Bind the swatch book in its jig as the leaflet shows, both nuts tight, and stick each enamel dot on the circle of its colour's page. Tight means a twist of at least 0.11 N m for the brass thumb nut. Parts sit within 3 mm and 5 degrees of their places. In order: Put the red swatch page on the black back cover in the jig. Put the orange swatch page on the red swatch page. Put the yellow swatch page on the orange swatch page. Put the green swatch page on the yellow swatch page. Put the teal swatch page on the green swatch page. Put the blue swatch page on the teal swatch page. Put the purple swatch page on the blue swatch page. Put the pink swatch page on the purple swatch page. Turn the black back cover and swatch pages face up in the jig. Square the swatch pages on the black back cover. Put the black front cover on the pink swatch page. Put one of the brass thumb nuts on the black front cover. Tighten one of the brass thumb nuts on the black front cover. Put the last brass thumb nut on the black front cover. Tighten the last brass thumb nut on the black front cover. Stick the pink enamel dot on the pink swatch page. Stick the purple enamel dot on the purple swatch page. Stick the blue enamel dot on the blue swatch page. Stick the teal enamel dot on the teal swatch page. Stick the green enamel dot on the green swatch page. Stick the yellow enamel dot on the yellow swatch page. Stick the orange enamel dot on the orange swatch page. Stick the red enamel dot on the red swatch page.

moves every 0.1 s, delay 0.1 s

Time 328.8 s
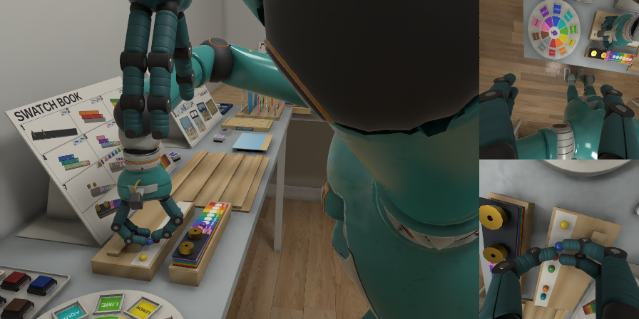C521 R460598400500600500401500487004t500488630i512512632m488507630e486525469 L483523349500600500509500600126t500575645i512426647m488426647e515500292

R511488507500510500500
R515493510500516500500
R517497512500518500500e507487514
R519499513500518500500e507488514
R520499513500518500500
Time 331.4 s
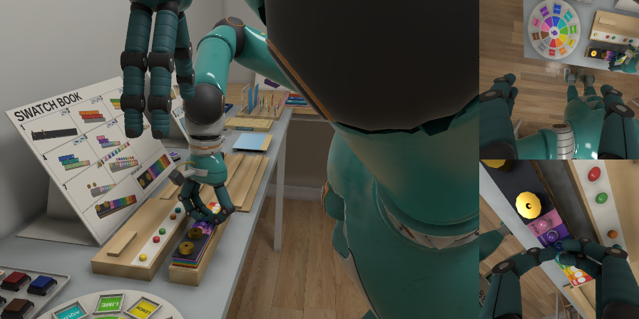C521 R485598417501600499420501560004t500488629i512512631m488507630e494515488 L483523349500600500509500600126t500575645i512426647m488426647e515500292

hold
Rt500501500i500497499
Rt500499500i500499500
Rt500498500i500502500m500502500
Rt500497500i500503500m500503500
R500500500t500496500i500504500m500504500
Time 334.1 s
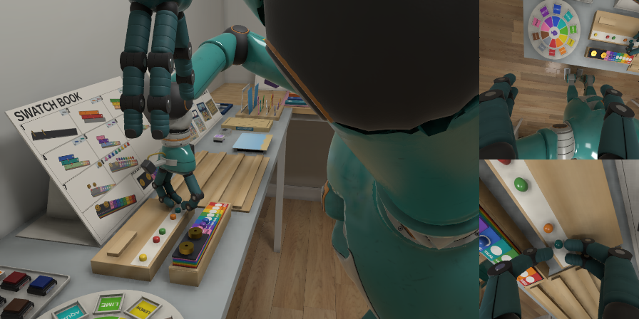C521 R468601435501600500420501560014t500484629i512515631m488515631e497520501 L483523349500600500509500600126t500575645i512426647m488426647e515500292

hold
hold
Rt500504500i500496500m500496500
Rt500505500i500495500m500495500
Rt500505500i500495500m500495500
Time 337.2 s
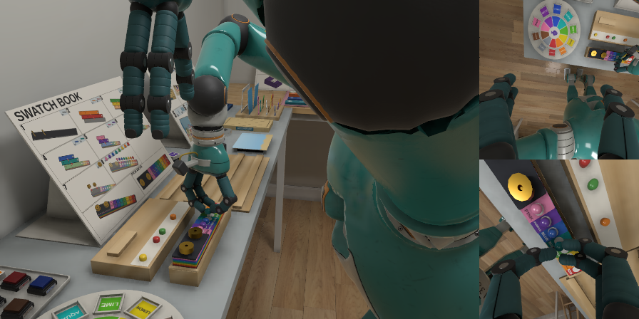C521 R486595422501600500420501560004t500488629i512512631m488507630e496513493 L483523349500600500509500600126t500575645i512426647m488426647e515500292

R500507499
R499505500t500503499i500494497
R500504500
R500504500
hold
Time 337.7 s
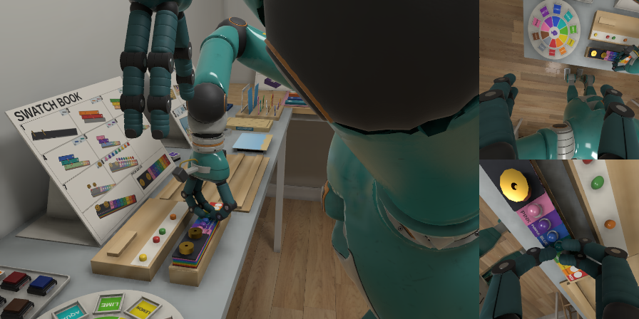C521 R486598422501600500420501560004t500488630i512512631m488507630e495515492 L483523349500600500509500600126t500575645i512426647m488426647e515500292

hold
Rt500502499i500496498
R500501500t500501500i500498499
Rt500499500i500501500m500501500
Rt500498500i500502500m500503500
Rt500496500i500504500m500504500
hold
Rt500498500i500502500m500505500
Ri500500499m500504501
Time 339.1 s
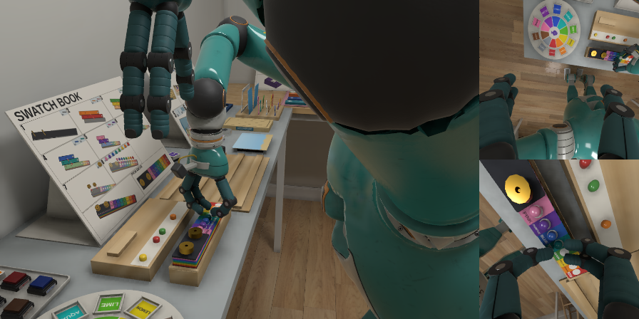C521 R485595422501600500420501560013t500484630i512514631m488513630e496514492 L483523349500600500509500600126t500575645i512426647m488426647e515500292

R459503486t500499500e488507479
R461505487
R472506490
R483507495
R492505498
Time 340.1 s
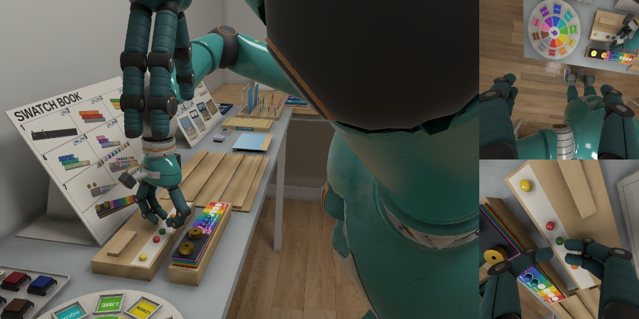C521 R464598414501600500420501560015t500483630i512515631m488515631e490519482 L483523349500600500509500600126t500575645i512426647m488426647e515500292

R500510500
R500508500
R500505500
hold
hold
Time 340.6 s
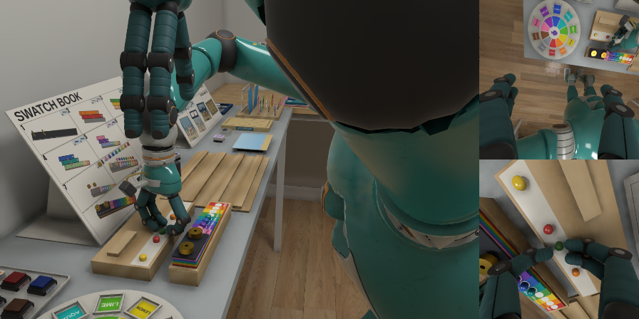C521 R464602414501600500420501560015t500483630i512515631m488515631e489522481 L483523349500600500509500600126t500575645i512426647m488426647e515500292

Rt500505500i500495500m500496500
Rt500506500m500495500
Ri500494500m500495500
Rt500504500i500497500m500495500
Rt500499500i500499499m500495500
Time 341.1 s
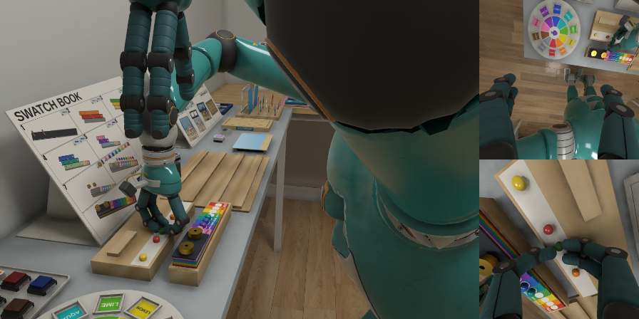C521 R464602414501600500420501560006t500488630i512512632m488511631e489522481 L483523349500600500509500600126t500575645i512426647m488426647e515500292

Rm500495500
Rt500500499i500498499m500500499
Rt500503498i500496498m500500499
Rt500504498m500500499
R500498500
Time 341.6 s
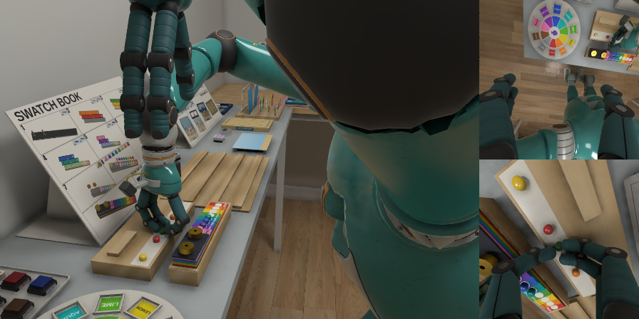C521 R464602414501600500420501560004t500488630i512511631m488507630e489522481 L483523349500600500509500600126t500575645i512426647m488426647e515500292

R500496500
R500492500
R500491500i500495498
R500494500
hold
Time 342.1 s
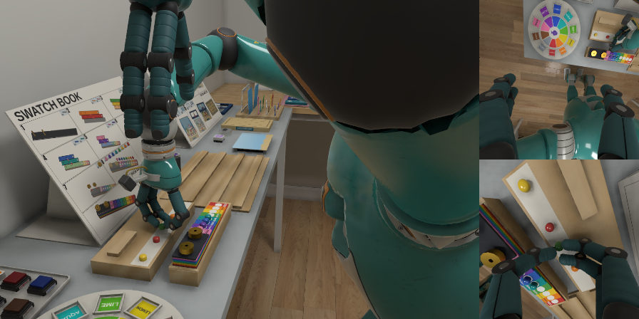C521 R464599414501600500420501560004t500488630i512512631m488507630e489520482 L483523349500600500509500600126t500575645i512426647m488426647e515500292

hold
hold
R506497504
R514495508
R525494513e510489516
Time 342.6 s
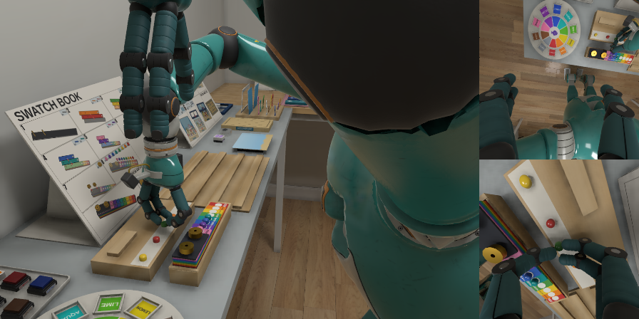C521 R466598415501600500420501560004t500488630i512512632m488507630e490520483 L483523349501600500509500600126t500575645i512426647m488426647e515500292

R535493518e515485522
R538493520
R536495518
R526499513
R516503508
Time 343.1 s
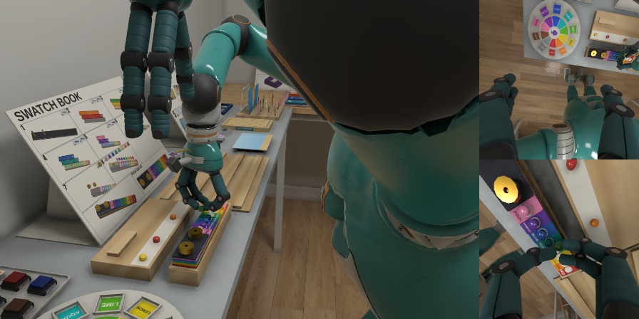C521 R484595425500600499420500559004t500488630i512512632m488507630e497514495 L483523349500600500509500600126t500575645i512426647m488426647e515500292

R507503504
hold
hold
hold
R500504499
R500508499
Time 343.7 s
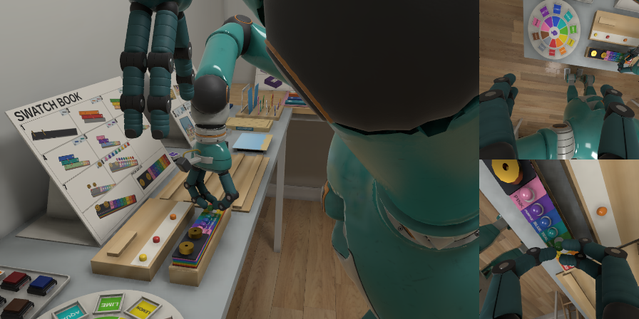C521 R487595427501600500420501560004t500488630i512512632m488507630e498514497 L483523349500600500509500600126t500575645i512426647m488426647e515500292

R500508500
R500505500
R500504500
R500504500
hold
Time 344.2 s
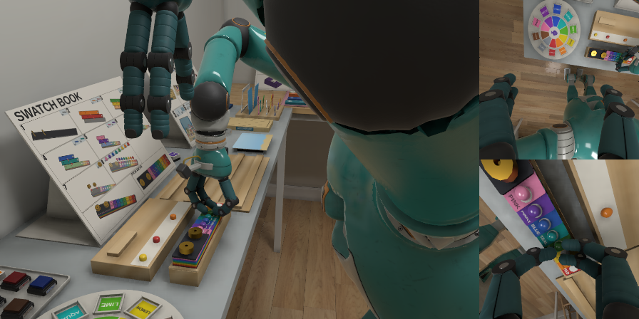C521 R487599427501600500420501560004t500488630i512512632m488507630e497515497 L483523349500600500509500600126t500575645i512426647m488426647e515500292

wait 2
Rt500501500i500497499
Rt500501500i500499500
R500501500t500498500i500502500m500502500
Rt500497500i500503500m500503500
Rt500496500i500504500m500504500
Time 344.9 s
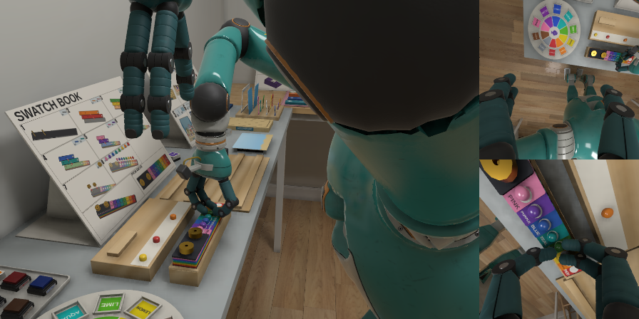C521 R487599426501600499420501560004t500488629i512512632m488507630e497516497 L483523349500600500509500600126t500575645i512426647m488426647e515500292

Rt500498500
Ri500501500m500504501
Ri500500499m500504501
R500496500i500499499
R499488499
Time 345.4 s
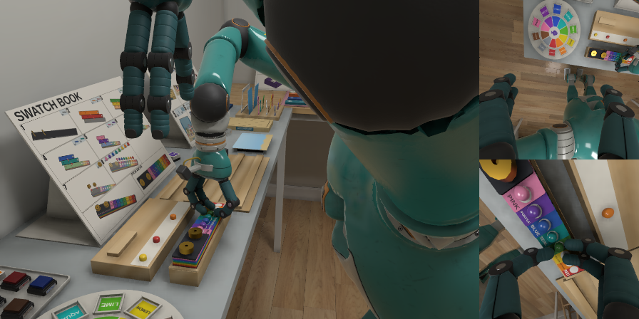C521 R487599426501600500420501560012t500485629i512515631m488512630e497516496 L483523349500600500509500600126t500575645i512426647m488426647e515500292

R492485491
R482489478e492493478
R474494468t500499500i500501500m500501500e485499466
R469497464e483504461
R468498462m500501500
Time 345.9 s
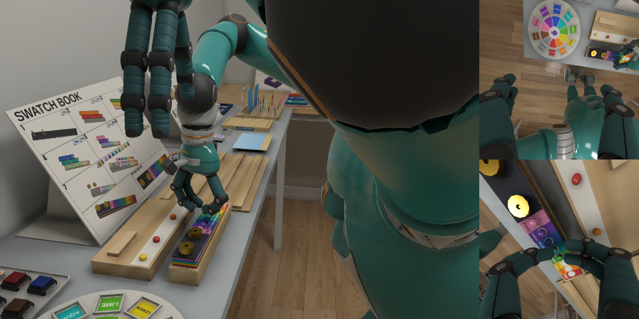C521 R480594418501600500420501560013t500484629i512515631m488514631e494513488 L483523349500600500509500600126t500575645i512426647m488426647e515500292

R468498461
R470501464
R473505468
R479509475
R487511484
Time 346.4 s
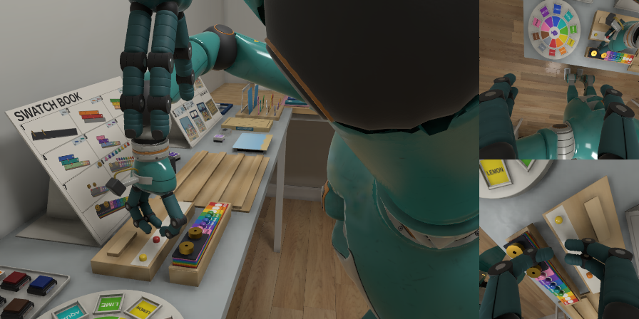C521 R463594397501600500420501560014t500484629i512516631m488515631e487519466 L483523349500600500509500600126t500575645i512426647m488426647e515500292

R494509493
R498505498
hold
hold
R500505500
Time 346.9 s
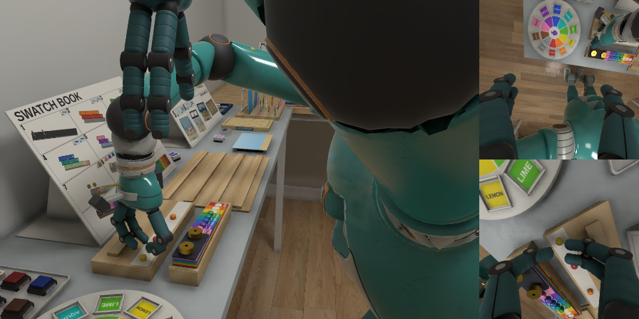C521 R460598393501600500420501560014t500484629i512516631m488515631e486523461 L483523349500600500509500600126t500575645i512426647m488426647e515500292

R499509500
R499510500
R500508500e500500498
R500505500e500500499
R500501500
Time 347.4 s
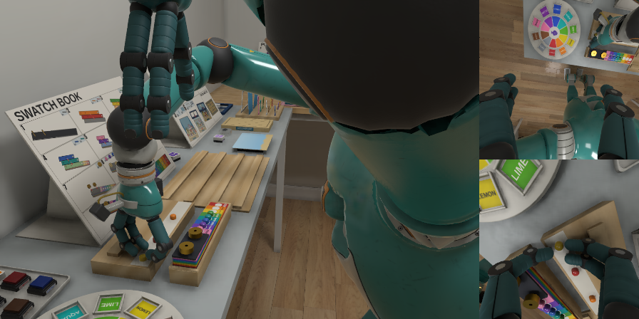C521 R460602393501600500420501560014t500484629i512516631m488515631e486524460 L483523349501600500509500600126t500575645i512426647m488426647e515500292

hold
Rt500504500i500495500m500496500
Rt500505500m500495500
Rt500505500i500495500m500495500
Rt500504500i500495500m500495500
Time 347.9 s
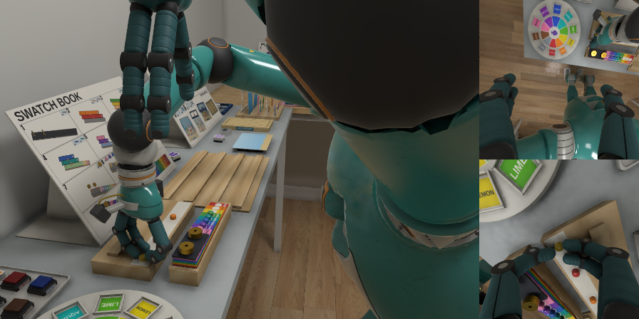C521 R460602393500600500420500560007t500487629i512512631m488511631e486525460 L483523349500600500509500600126t500575645i512426647m488426647e516500292

Rt500499500i500499500m500495500
Rm500495500
Rt500501498i500497498m500500499
Rt500503498i500496498m500500499
hold
R500498500
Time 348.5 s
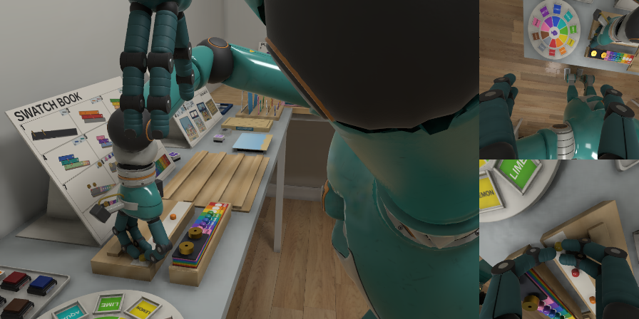C521 R460602393500600500420500560004t500488629i512511631m488507630e486525460 L483523349500600500509500600126t500575645i512426647m488426647e516500292

R500496500
R500492500t500503499
R500490500
Ri500495498
R500498500t500503498m500499499
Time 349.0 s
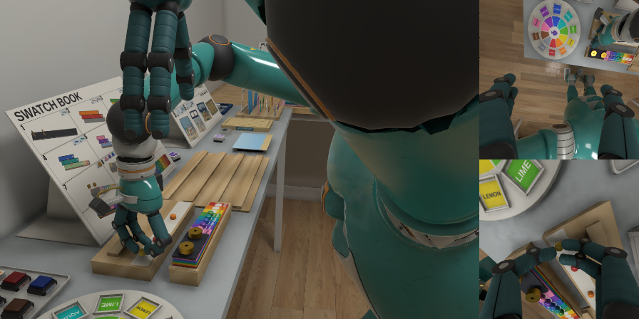C521 R460599393500600500420500560004t500488630i512511632m488507630e486523461 L483523349500600500509500600126t500575645i512426647m488426647e516500292

Rt500504498
Ri500495497
R501499501
R503493503
R506487507
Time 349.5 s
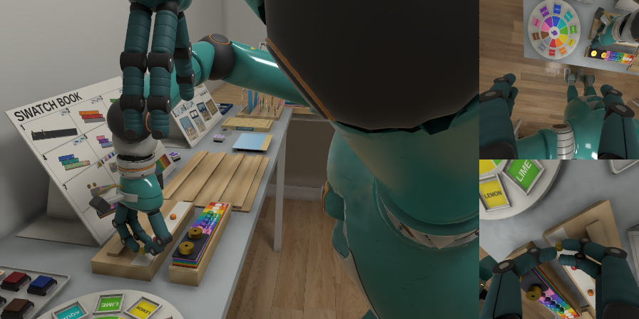C521 R460598393500600500420500560003t500488630i512512632m488506629e486523461 L483523349500600500509500600126t500575645i512426647m488426647e516500292

R514488519
R524494532e509485535
R529497539
R531498541
R531498541
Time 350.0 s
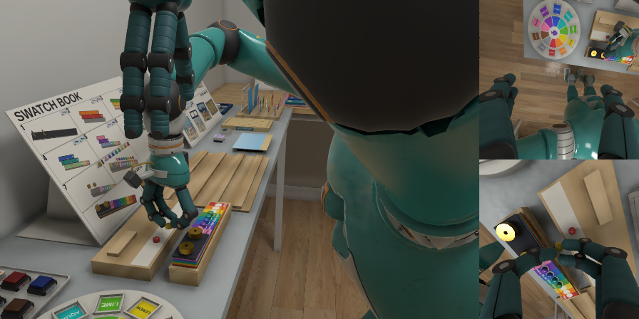C521 R471594408500600499420500560003t500488630i512512632m488506629e490516475 L483523349500600500509500600126t500575645i512426647m488426647e515500292

R530499540e519491540
R529501538
R527502534
R518506525
R510509515
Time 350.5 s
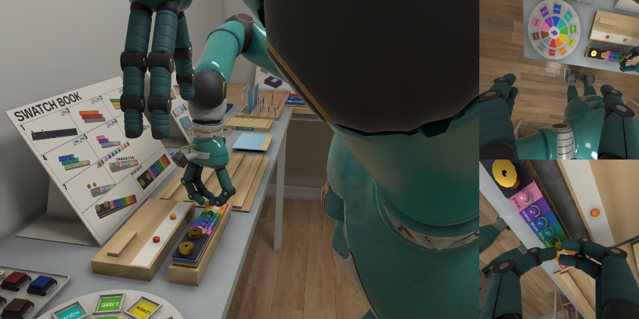C521 R486594429500600499420501560003t500488630i512512632m488506629e499513498 L483523349500600500509500600126t500575645i512426647m488426647e515500292

R504507506
R501502501
hold
hold
R500504499
R500507499
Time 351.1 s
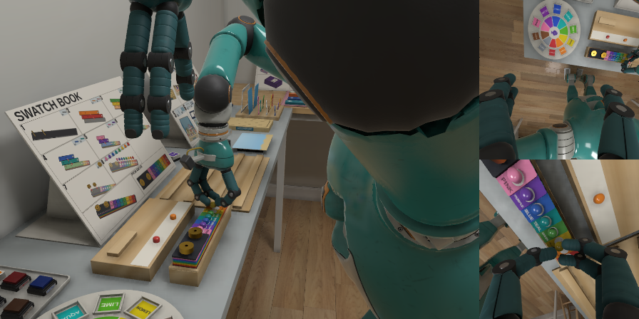C521 R488596431501600500420501560003t500488630i512512632m488506629e501514502 L483523349500600500509500600126t500575645i512426647m488426647e515500292

R500507500
R500506500
R500505500
R500504500
hold
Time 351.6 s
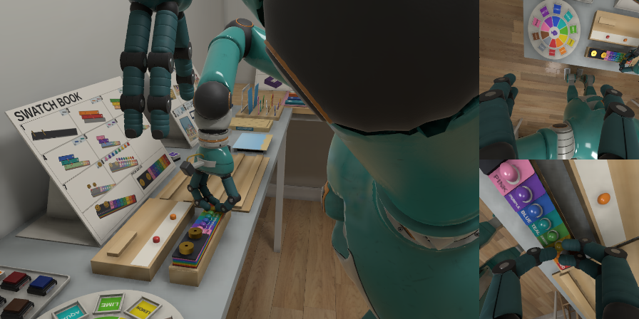C521 R488599431501600499420501560003t500488630i512512632m488506629e499516501 L483523349500600500509500600126t500575645i512426647m488426647e515500292

hold
hold
Rt500501500i500497499
R500501501t500500501i500499500
Rt500498500i500502500m500502500
Rt500497500i500503500m500503500
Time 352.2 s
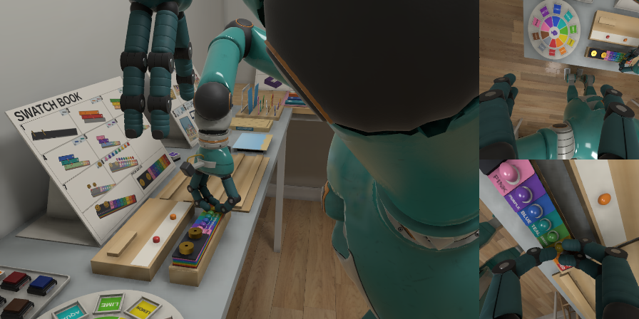C521 R488599431501600499420501559003t500488630i512512631m488506629e499516501 L483523349500600500509500600126t500575645i512426647m488426647e515500292

Rt500496500i500504500m500504500
hold
Rt500499500i500501500m500505501
hold
R500496500i500499499
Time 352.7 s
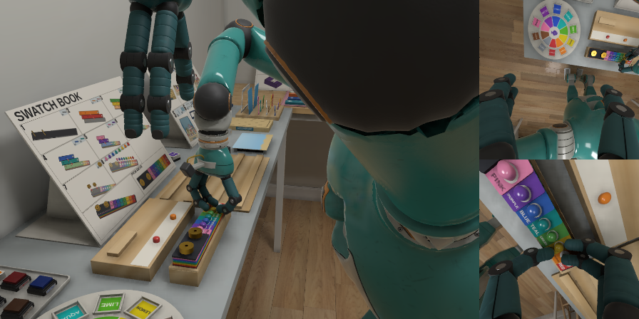C521 R488600431501600500420501560011t500484630i512515632m488510629e499516501 L483523349500600500509500600126t500575645i512426647m488426647e515500292

R499488499m500502501
R489487498
R474492497e496499493
R463498497t500499500i500501500m500502500e492502489
R460502496
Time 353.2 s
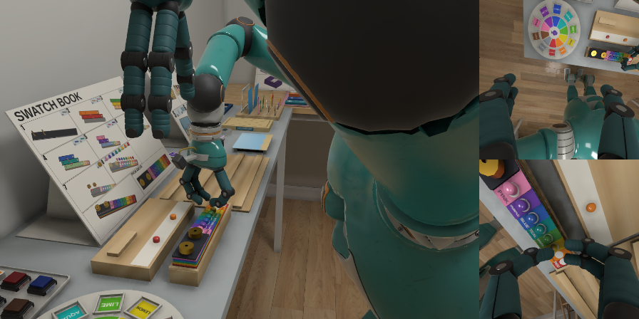C521 R482595430501600500420501560012t500485630i512515631m488514630e499515500 L483523349500600500509500600126t500575645i512426647m488426647e515500292

R467505496
R478506497
R488505499
hold
hold
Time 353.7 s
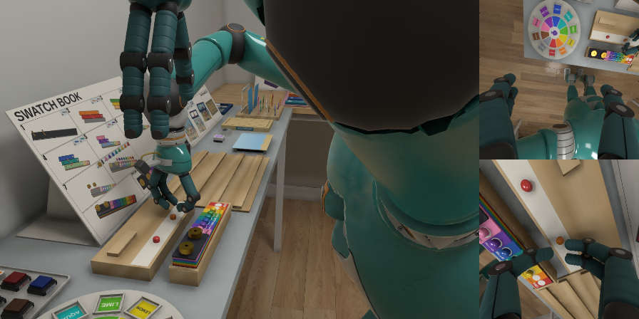C521 R467598428501600500420501560015t500484630i512516631m488515630e495519495 L483523349500600500509500600126t500575645i512426647m488426647e515500292

R500500500
hold
R500503500
R501508500
R501510500
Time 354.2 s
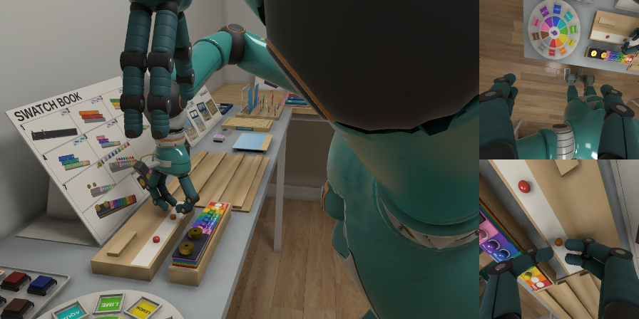C521 R467599428501600500420501560015t500484630i512516631m488515630e495519495 L483523349500600500509500600126t500575645i512426647m488426647e515500292

R500509500
R500506500
R500503500
hold
Rt500505500i500496500m500496500
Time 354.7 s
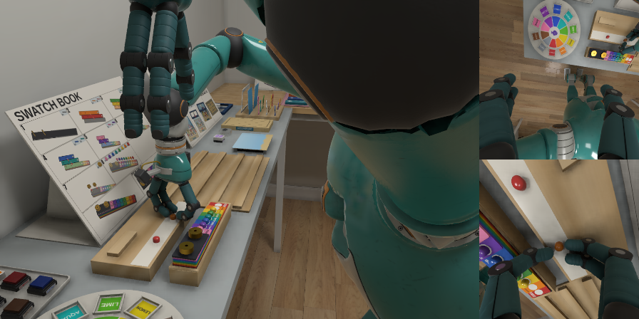C521 R467602428501600500420501560015t500484630i512516631m488515630e494521495 L483523349500600500509500600126t500575645i512426647m488426647e515500292

Ri500495500m500495500
Rt500505500i500495500
Rt500504500i500495500m500495500
Rt500499500i500499500m500495500
Rm500495500
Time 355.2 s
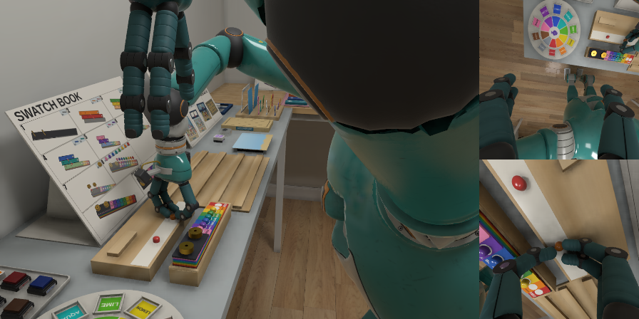C521 R467602428501600500420501560005t500488630i512512632m488510631e494521495 L483523349500600500509500600126t500575645i512426647m488426647e515500292

Rt500500499i500498499m500498500
Rt500503498i500497498m500500499
Rt500504498i500496498m500500499
R500498500
R500496500
R500492500
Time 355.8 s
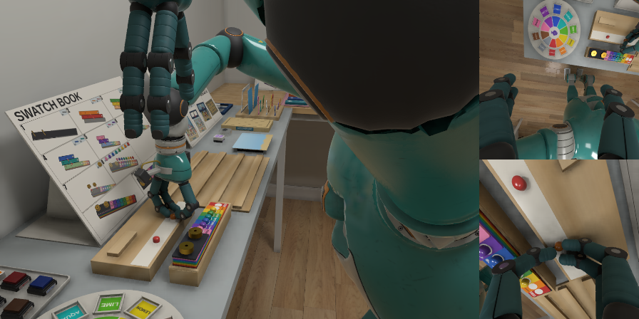C521 R467602428501600500420501560004t500488630i512512631m488507630e494521495 L483523349500600500509500600126t500575645i512426647m488426647e515500292

R500490500
R500494500
R500498500
hold
hold
R506498502
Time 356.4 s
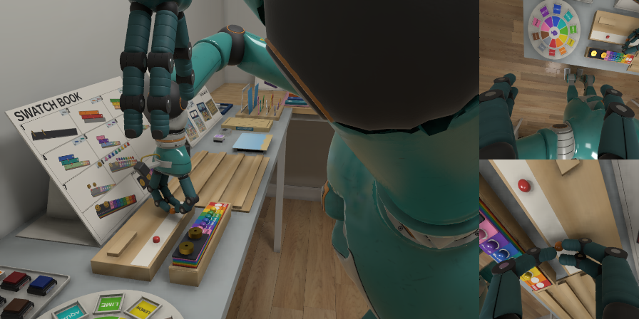C521 R467599428501600500420501560004t500488630i512512631m488507630e495519495 L483523349500600500509500600126t500575645i512426647m488426647e515500292

R514496504e507492507
R524495508
R533495511
R536495512
R534496511
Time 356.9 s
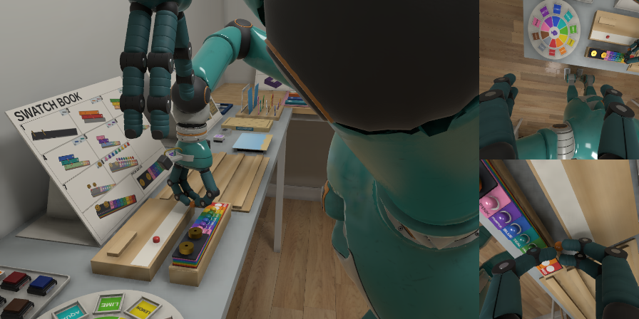C521 R479596433500600500420501560004t500488630i512512631m488507630e499516500 L483523349501600500509500600126t500575645i512426647m488426647e515500292

R525500508
R515504504
R507504502
hold
hold
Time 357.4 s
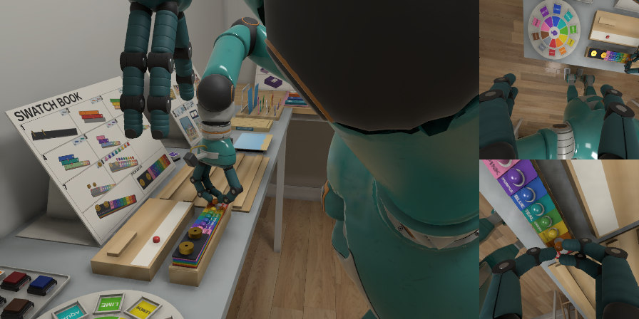C521 R489597436501600499420501560004t500488630i512512631m488507630e503515506 L483523349500600500509500600126t500575645i512426647m488426647e515500292

hold
R500504499
R500507499
R500507500e499498497
R500505500e499499497
R500504499
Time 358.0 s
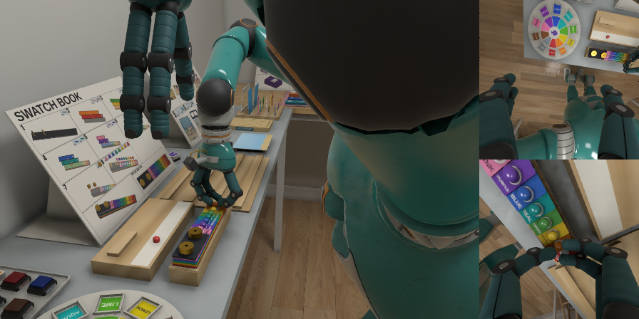C521 R489599436501600500420501560004t500488630i512512631m488507630e502515505 L483523349501600500509500600126t500575645i512426647m488426647e515500292

R500504500
hold
hold
Rt500502499i500496498
Rt500501500i500499500
Rt500499500i500501500m500501500
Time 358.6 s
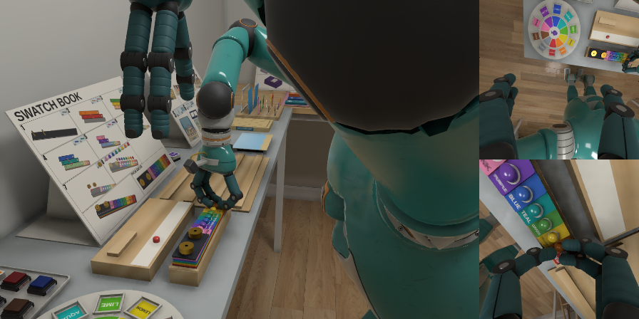C521 R489600436501600499420501559004t500488629i512512631m488507630e502516505 L483523349500600500509500600126t500575645i512426647m488426647e515500292

Rt500498500i500502500m500503500
Rt500496500i500504500m500504500
R500500500
Rt500498500i500502500
hold
